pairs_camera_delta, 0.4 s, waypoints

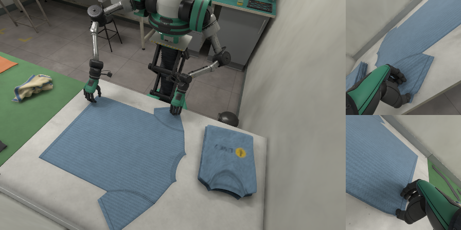R -506 -112 1071, -8 59 80, -38 73 -57, 35, tips 15 22 124, 21 72 126, 4 71 125, -12 70 122, -28 72 110. L 7 -34 1063, -8 59 80, 37 -73 57, 32, tips 15 -24 124, 21 -71 126, 4 -72 125, -12 -69 122, -28 -71 110. Base. Camera 856, 7 -58 -81

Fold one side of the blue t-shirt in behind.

R: position x=-1 y=+2 z=+4 rotation rx=+0.4 ry=+0.0 rz=+0.0 grip=-25 thumb thumb_x=+1 thumb_y=+18 thumb_z=-4 index index_x=+0 index_y=-9 index_z=-2 middle middle_x=+0 middle_y=-4 middle_z=-1 ring ring_x=+0 ring_y=-5 ring_z=+0 little little_x=+0 little_y=-6 little_z=+0 | L: position x=+0 y=+3 z=+4 rotation rx=+0.3 ry=+0.2 rz=-0.1 grip=-15 thumb thumb_x=+1 thumb_y=-10 thumb_z=-2 index index_x=+0 index_y=+6 index_z=-2 middle middle_x=+0 middle_y=+4 middle_z=-1 ring ring_x=+0 ring_y=+5 ring_z=+0 little little_x=+0 little_y=+5 little_z=+0 | base forward=+0 left=+0 turn_left=+0.0
